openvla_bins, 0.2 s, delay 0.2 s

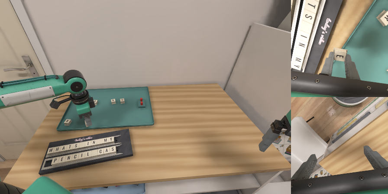R 361 143 347, 0 79 61, -91 -26 33, 110. L -262 108 648, -1 79 62, -44 -56 71, 25. Base. Head 25 38. Camera 556, 0 -79 -61

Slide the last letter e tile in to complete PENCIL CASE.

128 128 128 128 128 128 255 169 143 110 127 139 135 0 128 128 128 128 128
